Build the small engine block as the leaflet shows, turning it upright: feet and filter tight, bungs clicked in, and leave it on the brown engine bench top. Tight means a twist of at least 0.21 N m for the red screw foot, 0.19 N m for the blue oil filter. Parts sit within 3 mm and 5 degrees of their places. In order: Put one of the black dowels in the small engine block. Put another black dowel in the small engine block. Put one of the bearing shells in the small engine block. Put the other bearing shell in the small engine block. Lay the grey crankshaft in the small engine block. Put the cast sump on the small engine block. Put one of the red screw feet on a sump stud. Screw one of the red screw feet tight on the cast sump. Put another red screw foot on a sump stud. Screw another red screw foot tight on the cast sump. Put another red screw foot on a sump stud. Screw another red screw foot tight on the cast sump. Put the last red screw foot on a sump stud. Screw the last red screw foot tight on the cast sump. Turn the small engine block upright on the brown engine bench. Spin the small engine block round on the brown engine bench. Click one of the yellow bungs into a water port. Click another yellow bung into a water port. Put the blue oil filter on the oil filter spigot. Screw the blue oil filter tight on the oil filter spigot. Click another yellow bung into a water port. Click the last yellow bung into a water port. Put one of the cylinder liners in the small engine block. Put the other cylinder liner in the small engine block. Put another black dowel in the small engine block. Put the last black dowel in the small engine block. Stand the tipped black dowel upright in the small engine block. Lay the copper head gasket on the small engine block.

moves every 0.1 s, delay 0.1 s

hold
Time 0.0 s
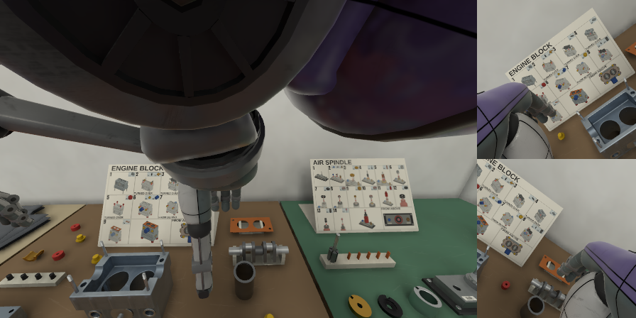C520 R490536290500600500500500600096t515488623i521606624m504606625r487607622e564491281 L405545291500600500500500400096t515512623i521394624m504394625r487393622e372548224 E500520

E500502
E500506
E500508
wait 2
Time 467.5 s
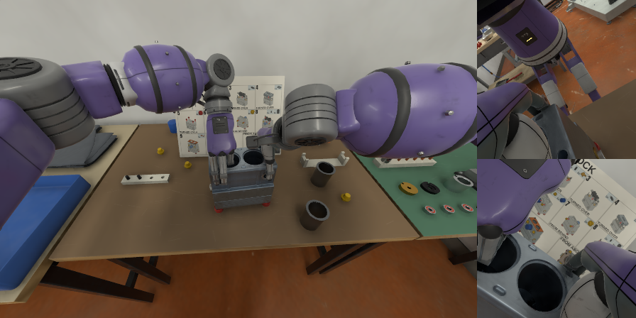C545 R516576328501600500482500598082t516498625i522595626m506594625r490541558e593520286 L485576323499600499481501598078t515500625i524408626m507406625r490460558e432522301 E500545

R496497511500482500500 L503497490501482500500
R495497510499482501500 L504497490501483500500
R495497510499482501500 L505497490501482500500r499499499
R495497509500482500500t497532501r500501500 L505497491501482500500e484494494
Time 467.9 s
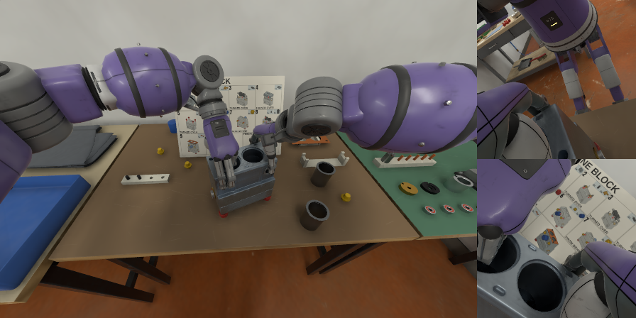C545 R515576332500600500458500591082t516498625i523595626m506594625r490542556e596521284 L486576319499600499457501590078t515501625i524408626m507406625r490459557e424522299 E500545

R494497509500482500500e498495501 L505497491501483500500
R493497508499482500500e497495502 L506497491501483501500r500499500
R493497508499482500500 L507497492501482501500
R492497508499482500500 L507497492501482500500
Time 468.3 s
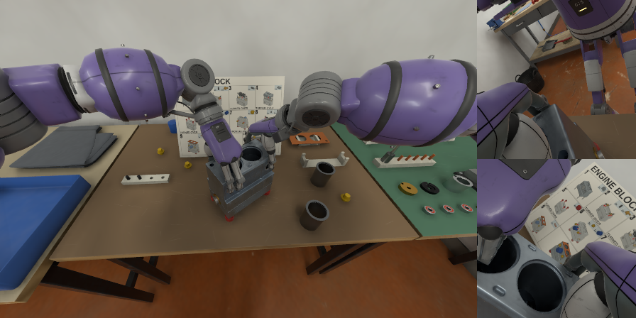C545 R513576335501600500437500578082t516498625i523595626m506594625r490543556e596521284 L488577316499600499436500577078t515500625i524408626m507406625r489458556e418521296 E500545

R492497507500482500500t496532501 L507497493501482500500
R491497507500481500500 L508497493501482501500
R491497506499481500500 L509497494501482501500
R490497505499482500500 L509497494501483500500t504465500
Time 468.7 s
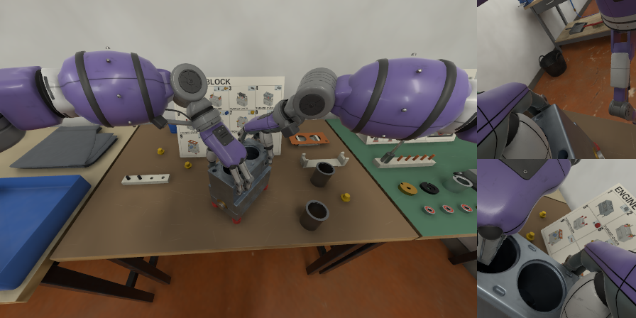C545 R510576338500600501420500560082t516498625i523595626m506594625r490543556e594522286 L491577313500600499419501559078t515500625i524408626m507406625r490457556e413520293 E500545

R490497505500482500500 L509497495501483501500e493488495
R490497504500481499500e486502510 L509497495501482501500
R490497503500481499500 L509497496501482501500
R489497503500481500500t495531501 L509497497501483501500
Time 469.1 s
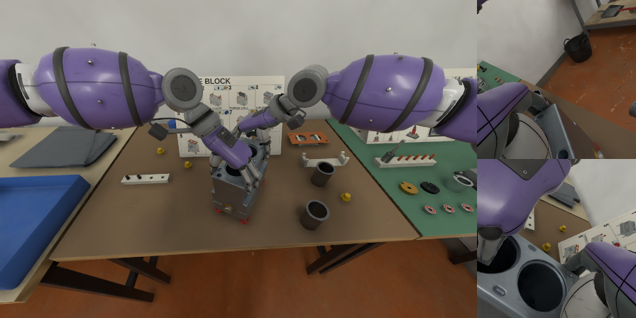C545 R507576340500600501407500538082t516498625i523595626m506594625r490543556e590524289 L495576311500600499407501537078t515500625i524408626m507406625r490457556e409517291 E500545

R489497502499481500500 L509497497501482501500
R489497502500482499500 L510497498501482501500
R489497501500482499500 L509497499501483501500
R489497500500482499500 L509497499500484501500
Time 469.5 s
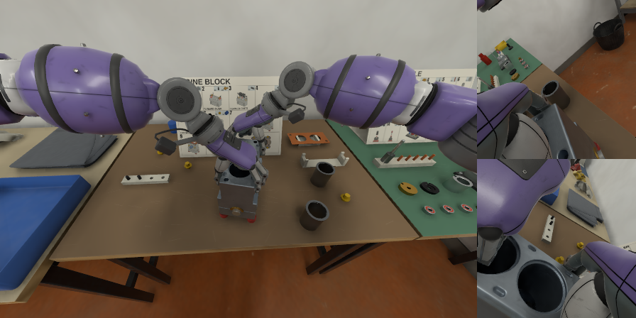C545 R503576341500600501401500514082t515498625i523595626m506594625r490543556e585527292 L499576310501600499401501513078t516500625i524408626m507406625r490457556e408513289 E500545

R489497500500483500500 L509497499500484501500
R492497499500487499500 L507497500500488501500
R494497499500491499500 L504497500500493502500e506484499
L502497500501496502500
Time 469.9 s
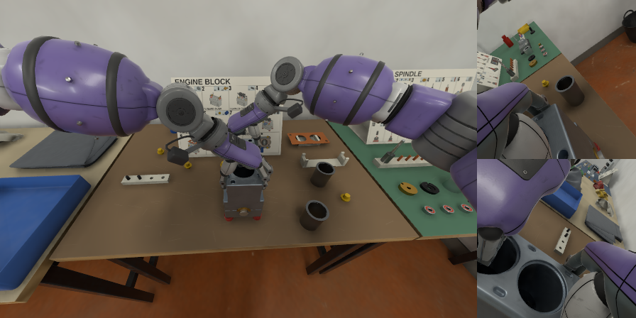C545 R500576341500600500400500495082t515497625i523595626m506594625r490543556e579530295 L501576310501600499400501494078t516500625i524408626m507406625r490457556e409508289 E500545

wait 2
Rt497523502i501489502m500483499 Lt503474501i499516501m499517499
Rt499508501i500496501m500494500 Lt501491501i500506501m499506500
Rt500499500i500501500m500501500 Lt500501500i500499500m500499500
Rm500501500 Lt500501500i500499500m500499500
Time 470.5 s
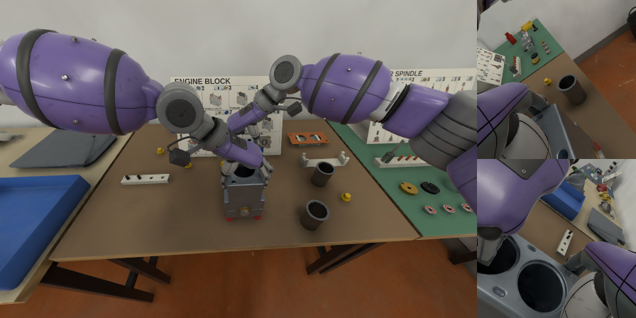C545 R500576341500600500400500493085t515495625i523596626m506594625r490543556e578530296 L502576310501600500400501492080t515501625i524407626m507405626r490457556e410505289 E500545

Rt500500501i500501500m500502500 Lt500501501i500499500m500498500
Rt500501500i500502500m500503500 Lt500500501i500498500m500498500
Lt500503500i500494500m500493500r500501501
Lt501501500i499494500m500494500r500501505
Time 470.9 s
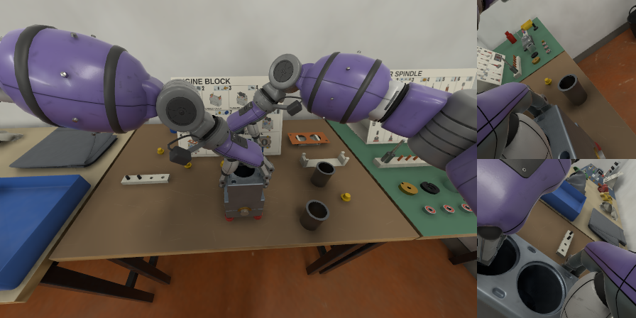C545 R500575341500600500400500493094t515489623i523599626m506596625r490543556e577530296 L502575310500600500400500492089t515508624i524404626m507403626r490457556e410505289 E500545

Rt501509503 Lt501500500i499494500m500496500
Rt501509503 Li499498500r500501505
Rt500508503i500498501 Li500502501r500501506
R499496500t500507502 Lt500494502i500506502m499502500r500501504
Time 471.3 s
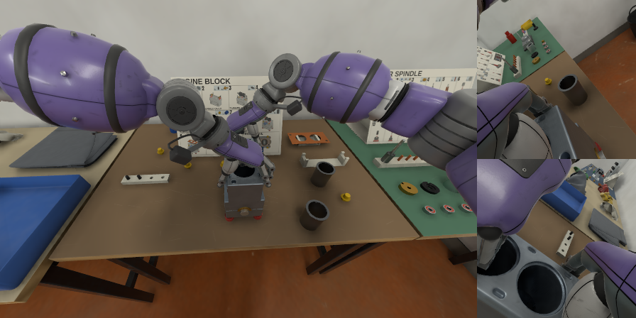C545 R499575341500600500400500492094t516491624i523601626m506598625r490543556e577529296 L502575310500600500400500492096t515511623i524396625m507398626r490459561e411504289 E500545

R499491500t499507502i500497501e500492500 L499500500t500491502i500507501m499504500r500500499
R498483500t499509502i500495501e498488501 L499497500t500493502i500504501m500503500
R498477500i500495501e499487500 L500492499t500496501i500502500m500501500
R499474500 L500484500t499500500m500498500r500499497
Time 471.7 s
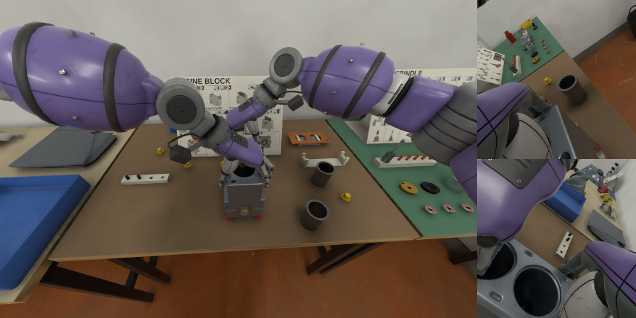C545 R499570341500600500400500492088t515496625i523598626m506598625r490543556e577526296 L502574310499600500400499492091t515507624i524400626m506401626r490459562e410504288 E500545

R500475500 L500478500t501500500i500499500r500500499
R500481500t499499500i500501500m500501500r500500501 L500475500t500502500i500497500m500497500r500501505
R500489500t500495499i500503499m500504500r500498505 L500477500r500501505
R500495500t500494499i500504499r500497506 L500482500r500500504e499491496
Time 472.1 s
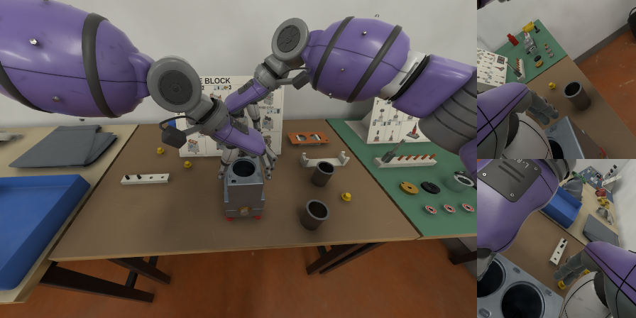C545 R499561341500600500400500492084t515498626i523597627m506598625r490543556e576522297 L502566310499600500400499492093t515507625i524399626m506399626r490459562e409501287 E500545

R500498500t501495499r500498507 L500488500e500492497
Rr500499505 L500494500t500501500
Ri500501500
Rr500500502
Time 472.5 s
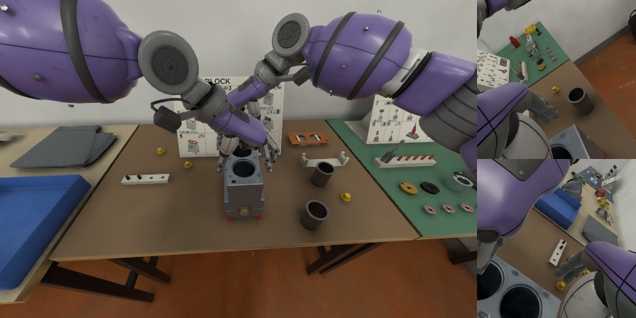C545 R499560341500600500400500492095t515492624i523601626m506602625r490540564e576522297 L502561310499600500400499492095t515508624i524400626m506397626r490459566e409499286 E500545

hold
Rt500502500i500498500m500497500 L500499500t500497500m500502499
R501500502498501500500t500508500i500493500m500492500 L500493500t500491500i500504499m500508499
R502501503496504500500t500512500i500490500m500488500 L500485503t500488500i500508499m500512500
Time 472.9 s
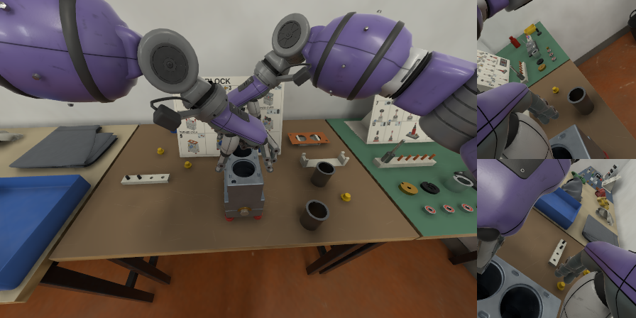C545 R499560341500600500400500492094t515492624i523601626m506601625r490540566e576522297 L502561310499600500400499492095t515509624i524400626m506398625r490459566e409499286 E500545

R503503505492508500500t500511500i500490500m500488500 L495479513500496500500i500508499m500513500
R505504508489511501500t500511500i500490500m500488500 L491478526500492500500t500493499i500509499m500513500
R505504509487513501500t499512500i500490500m500488500 L486491538500489500500t500490500i500512500m500512500e499499499
R506504510486514501500t500512500i500490500m500488500 L483507545500487500500t500487500i500513500m500512500e501505503
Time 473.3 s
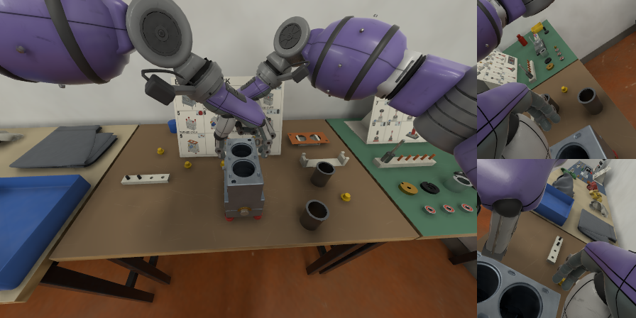C545 R500561343499599490400499502068t515506625i523589626m506587625r490540566e575523297 L500553315499600500401499486070t515496624i523409625m506413625r490459566e409498285 E500545

R506505509486514501500t500510500i500490500m500493500 L481516549500486500500t500488500i500513500m500511500e502510506
R506505509487514501500t500503500i500491500m500495500 L481518549500486500500t500490500i500510500m500505500e504512508
R506504509487514500500t500502500m501497500 L482518549501485500500t500498500i500505500m500504500e506512509
R506504508486514501500t500503500 L482519548501486500500t500498500i500503500e507512509
